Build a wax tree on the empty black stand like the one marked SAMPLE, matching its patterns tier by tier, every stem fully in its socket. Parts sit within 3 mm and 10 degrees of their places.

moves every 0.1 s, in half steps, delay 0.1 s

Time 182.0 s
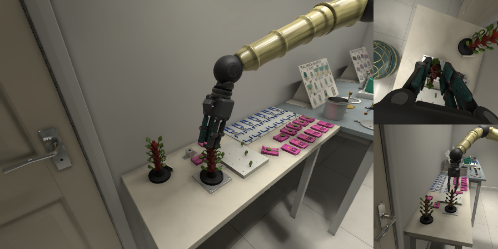C527 R514581378472594481443500582030e642488408

R503492500
R505480504
R510466507e521490505
R519452516500496500500
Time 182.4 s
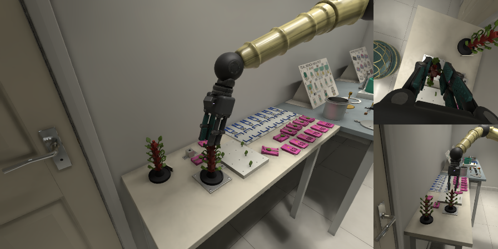C527 R515578379472594481443500582030e643487408

R527450527500488500500
R537470545500464500500
R542500556499438498500e533560528
R536528558497424500500e513576525
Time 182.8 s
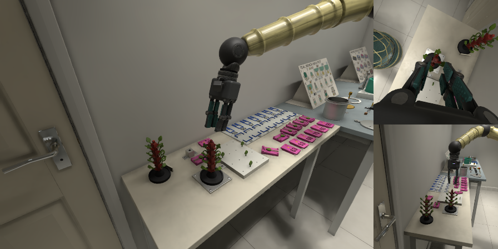C527 R522570386476594477428499570030e650486411

R528544549497418500500e490572514
R524554540500412500500e472568505
R521562532500408500500e460566499
R518570529500406497500e450562492
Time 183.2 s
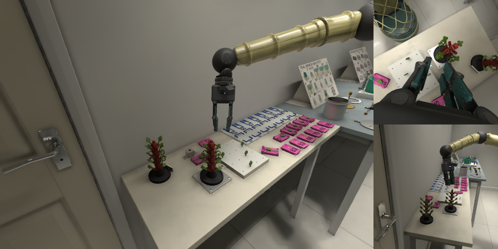C527 R529580397495594466401499513030e650502415

R515576524502406499500
R512578516500420500500
R507576510502442499500
R505566507502466499500e474536491
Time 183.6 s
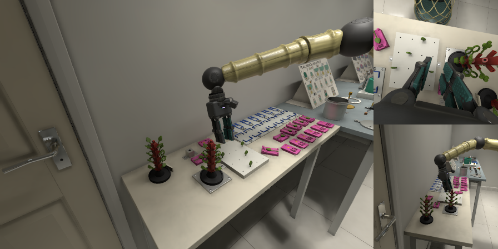C527 R532596402516594469412499452030e640514413

R504554502502486499500e488532497
R500534500e496518498
R500518497
R499504498
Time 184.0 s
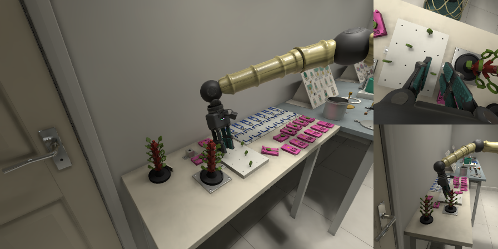C527 R532606403520594472418500443030e636520411

hold
hold
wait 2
R499510498
R500518500
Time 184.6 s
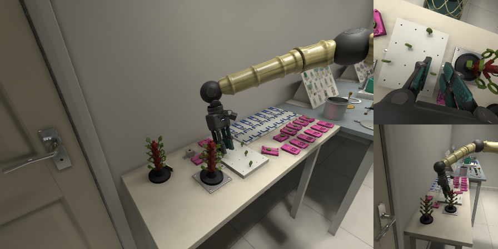C527 R532606402520594472418500443030e636520411

R500524500
R500524500
R500520500
R500512500
